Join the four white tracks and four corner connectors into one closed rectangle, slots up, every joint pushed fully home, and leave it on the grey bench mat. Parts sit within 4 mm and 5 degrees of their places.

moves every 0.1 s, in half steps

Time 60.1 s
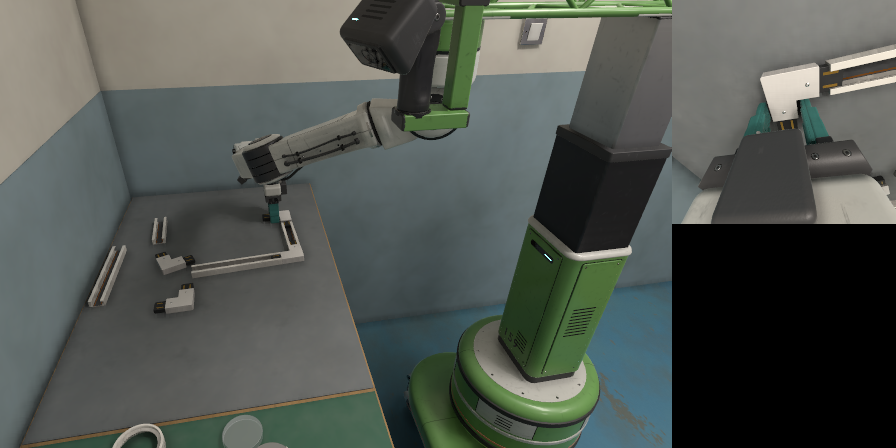C531 R452679549500600500523500403045e465595471

R500476500500500500511e492482497
R499452494500498500500e485472487
R491444467500482500500e479472456
R486454432500464497500e481482423
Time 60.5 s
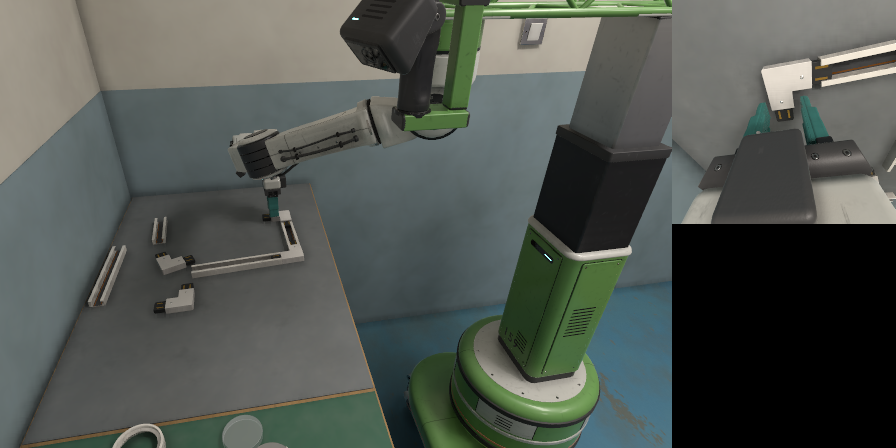C531 R451672546500600500528500404049e463591467

R477470401500450500500e486490398
R474490384500440500500e496502387
R472500376498434499500e506506380
R472500376498434499500e514508385
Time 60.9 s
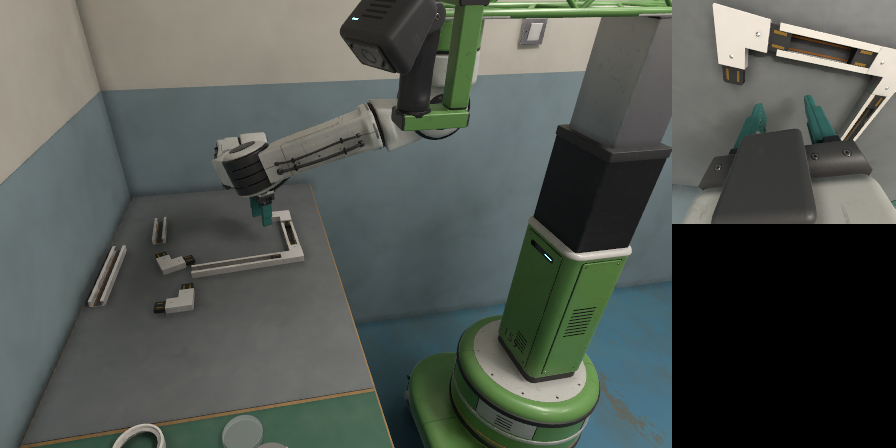C531 R446668523500600501565500424056e461590444

R472498376498434499500e522506388
R473500374498434499500e529506391
R472500373500434500500e534504395
R470500375500434500500e540504401
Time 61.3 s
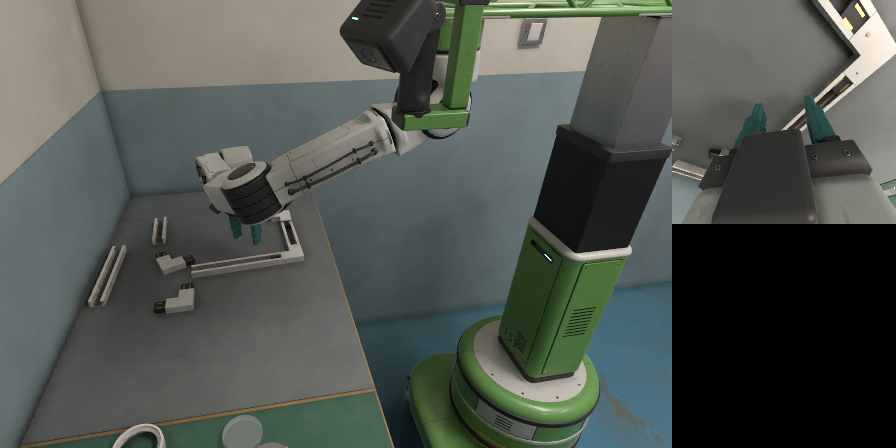C531 R440668496500600501593500463056e467592420

R469500376498436499500e544504409
R471498377498436499500e547504418
R472498376500434500500e549502422
R472500376500434500500e550498428
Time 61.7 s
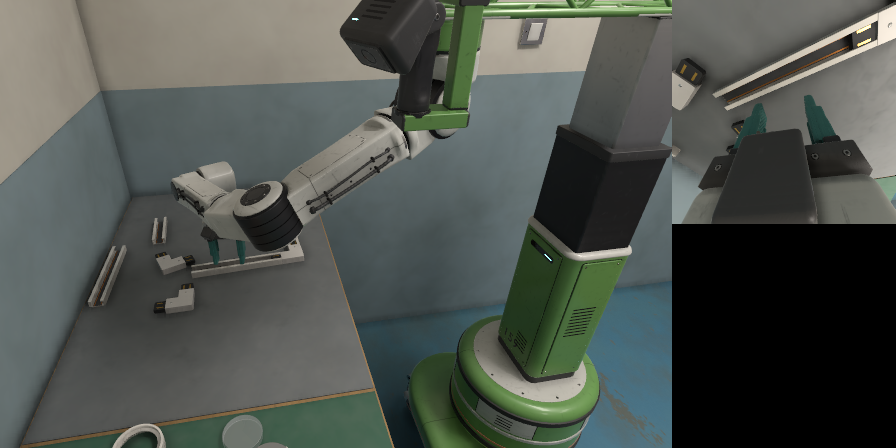C531 R433668470500600501599500511056e477592402

R472500376498436499500
R472500383498440499500
R479500407500452500500
R488500440500468500500
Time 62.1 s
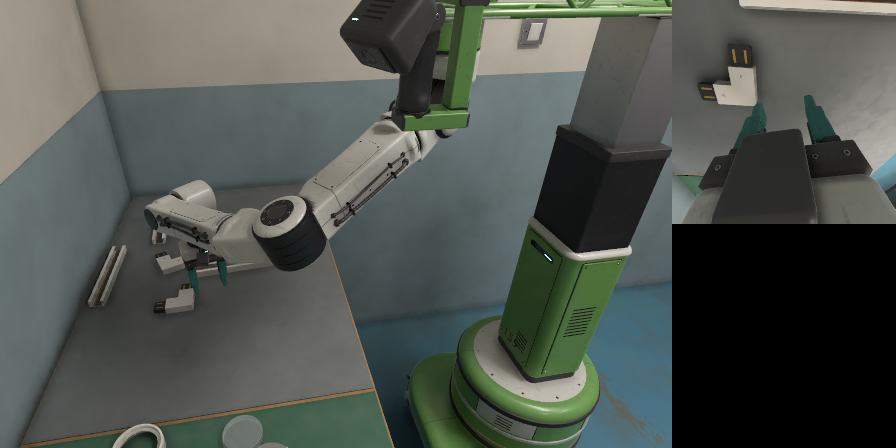C531 R427668446500600501586500551056e486593390

R493500471498484499500
hold
R500498500499500502500
hold
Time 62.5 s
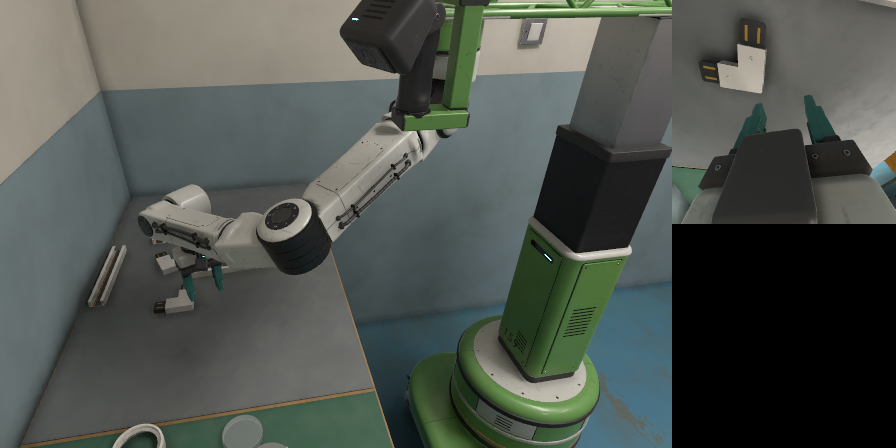C531 R427668442500600500582500557056e488593389

hold
B501500500
B504495500
B510486500
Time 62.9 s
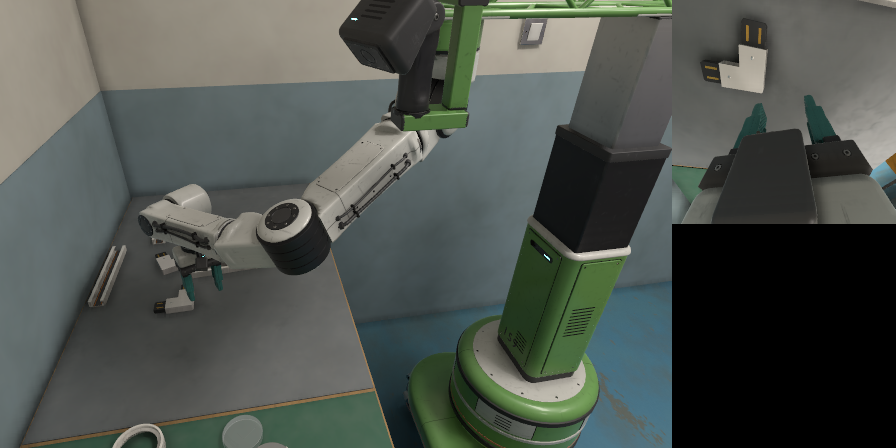C531 R426668443500600500582500557056e487593390

B517476499
B523467499
B528460500
B531455499
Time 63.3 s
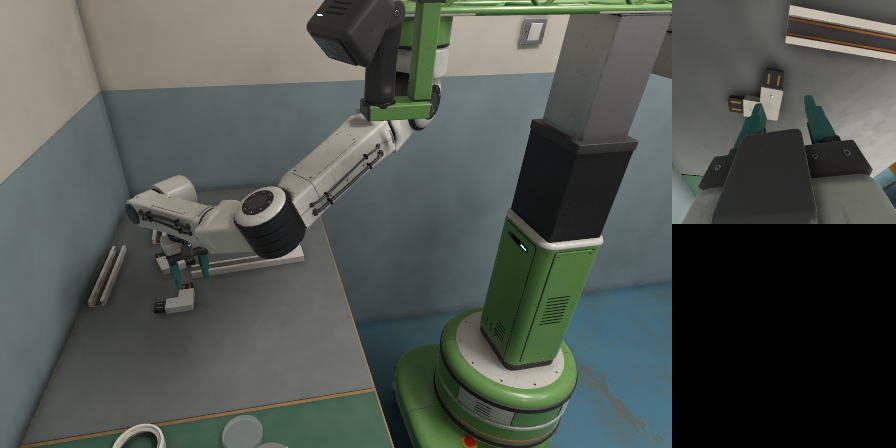C531 R413668455500600500582500557056e474593402

B533452499
B534451499
B533453499
B530458499
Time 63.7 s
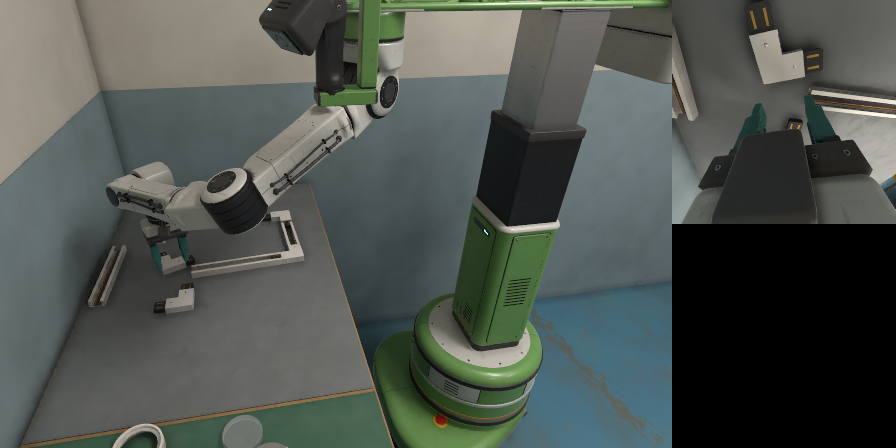C531 R395668474500600500582500557056e456593420

B525464499
B519471499
B513481499
B506492500
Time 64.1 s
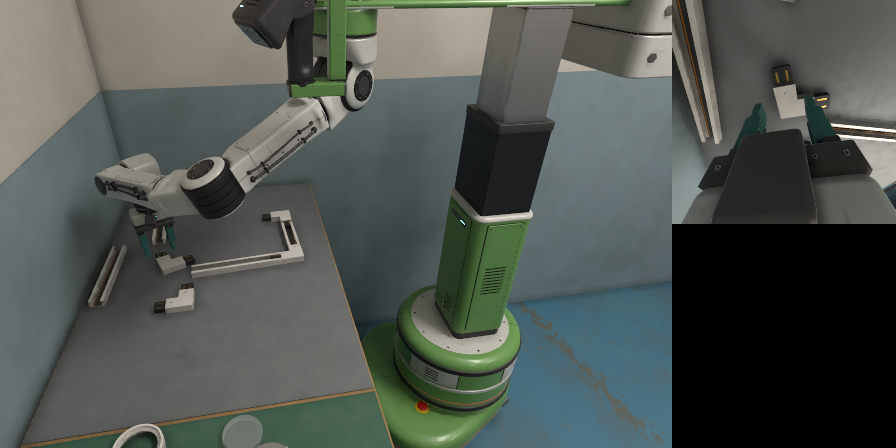C531 R384668485500600500583500556056e445593431

hold
hold
hold
hold
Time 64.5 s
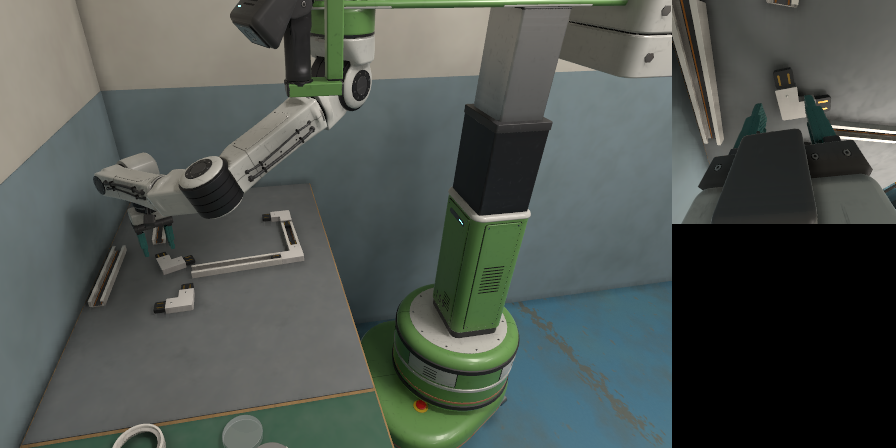C531 R384668485500600500583500556056e444593431

hold
R503520507 B500500500
R505542511500498500500
R504550508
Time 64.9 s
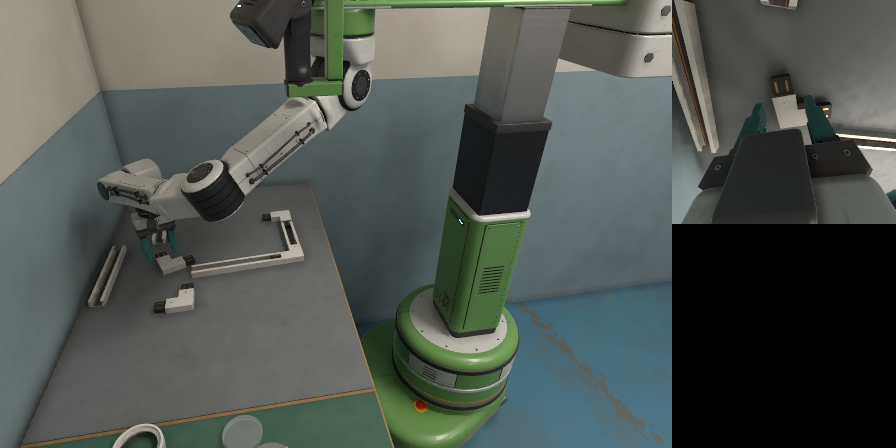C531 R384674486500600500582500557056e444596433

R502540501500500500467
R500528500
R500516500
R500506500
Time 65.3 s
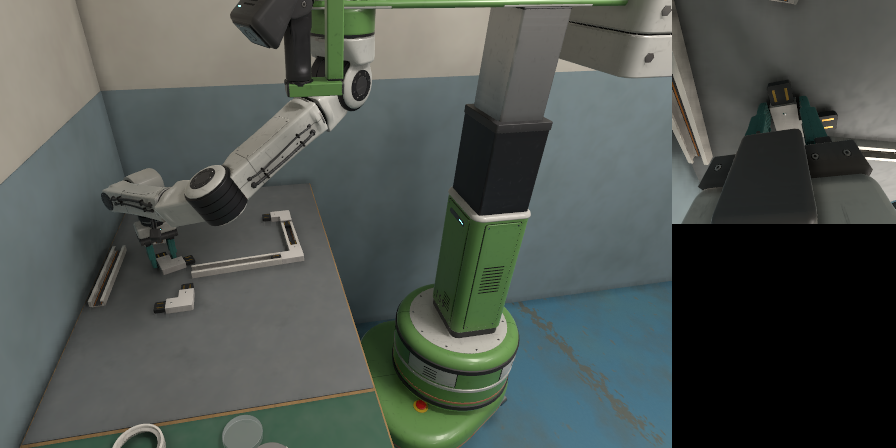C531 R384679486500600500582500557039e445599435

hold
hold
R500500500500500500490
R500500500500500500490
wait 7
R501500503
hold
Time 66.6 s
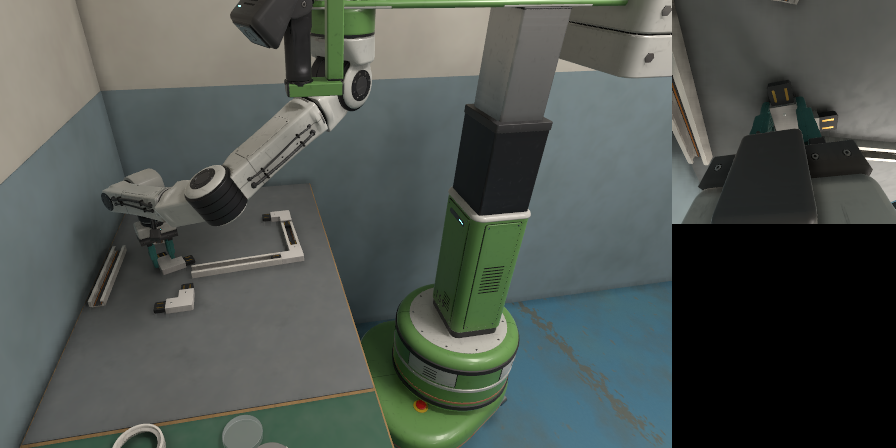C531 R384679486500600500582500557034e445599435

hold
R500476500
R498454496500504500500
R489452470500522500500e499464477
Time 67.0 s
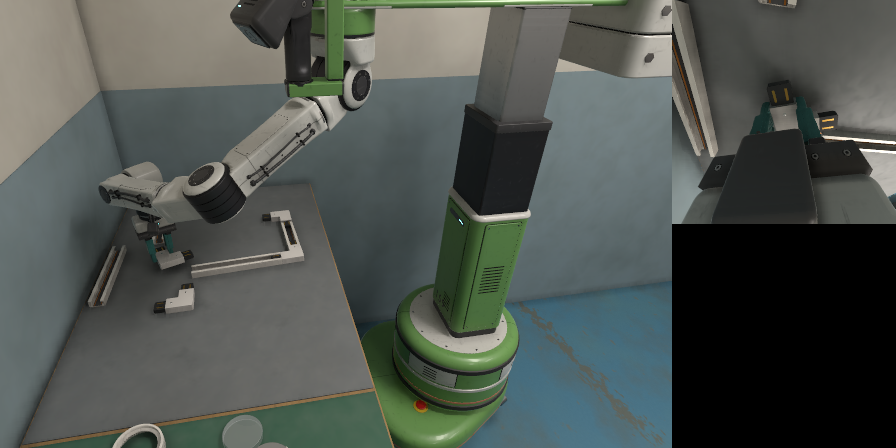C531 R384674486500600500584500554034e445597433

R480466448500542500500e503462475
R480482445500544500500
R485494458500534500500
R491500477500518500500
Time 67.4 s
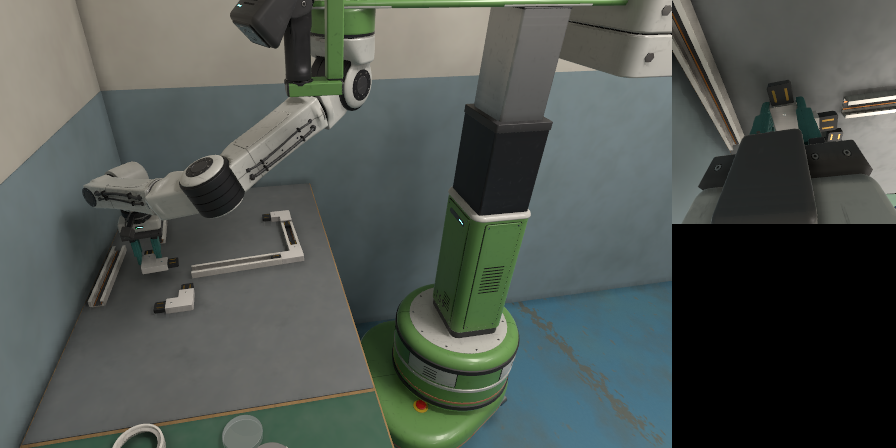C531 R380671476500600500596500529034e445592430

hold
hold
hold
R509510504
R518524505500502500500
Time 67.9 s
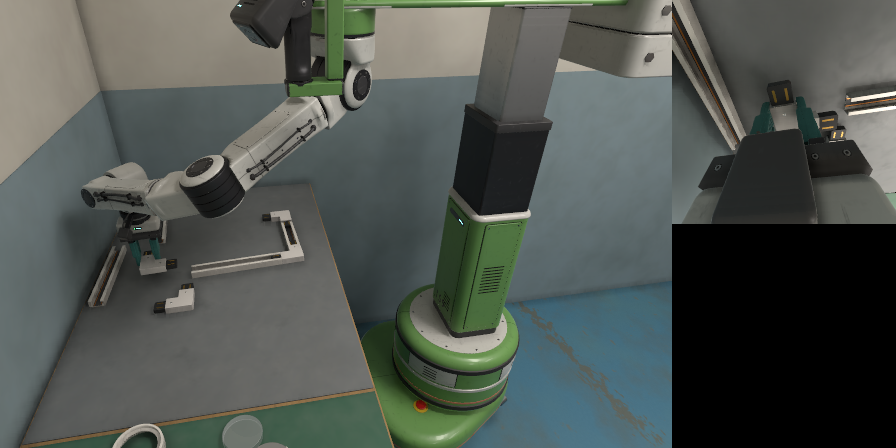C531 R380671476500600500596500528034e446592429

R528538509
R531542512
R525530510
R517516504
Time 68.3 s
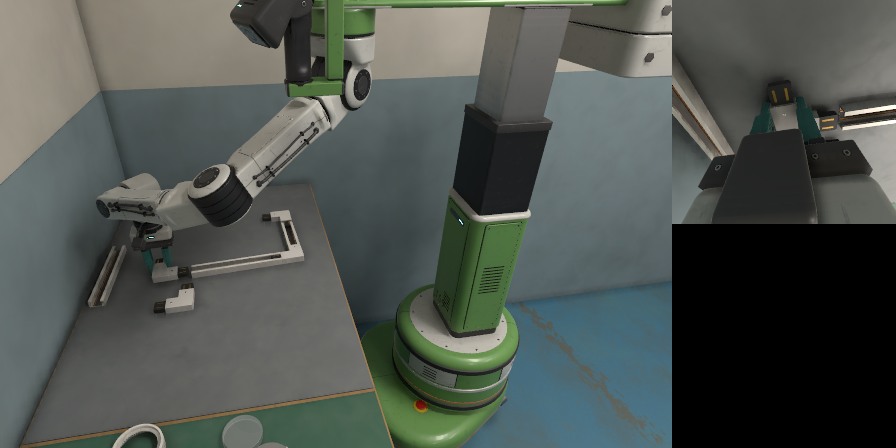C531 R386679477500600500596500527034e449597429

R515506506
R518500505
R520500506e506496492
R523500506
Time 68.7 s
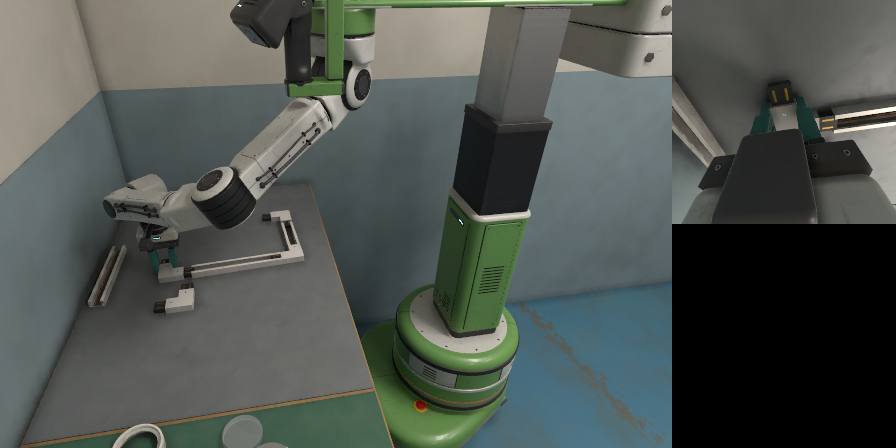C531 R389679478500600500596500527034e450597428

R523500506
R523500506
R515500506
R511500505
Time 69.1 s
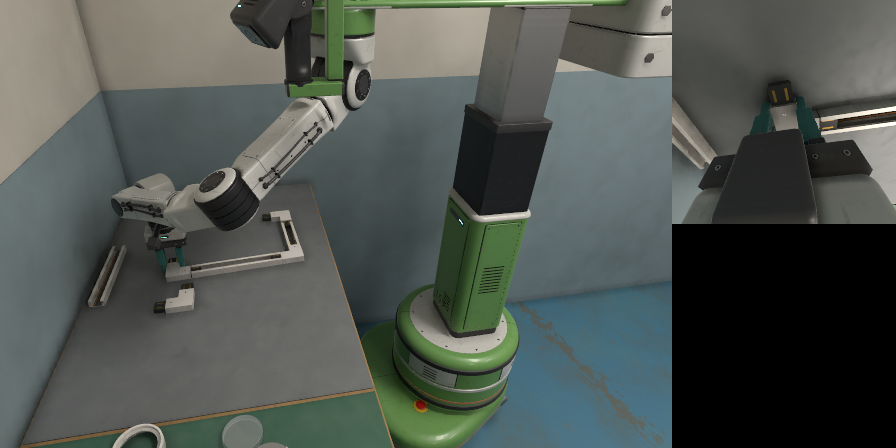C531 R394679480500600500596500528034e452597426

hold
hold
hold
R502500501500500500511
hold
